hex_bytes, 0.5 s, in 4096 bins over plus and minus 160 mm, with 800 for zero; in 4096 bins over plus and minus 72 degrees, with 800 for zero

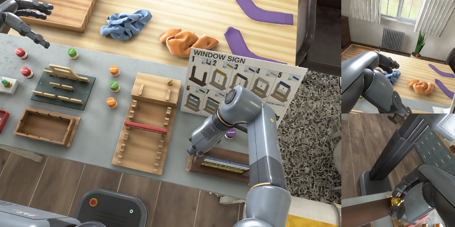R 105 779 183, 1 100 0, -83 1 -56, 17, tips 17 29 124, 25 62 125, 6 63 125, -14 43 56. L -332 541 461, 74 67 8, 14 -3 -99, 96, tips 17 13 122, 29 -106 123, 6 -107 125, -18 -107 121. Base. Camera 1858, 0 93 36, 100 0 0

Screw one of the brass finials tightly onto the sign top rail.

8068188018017FDE6DF9A7F87D480F80C82180580081F803800800800800800800800800800000800800800800800800800800800800800800800800800
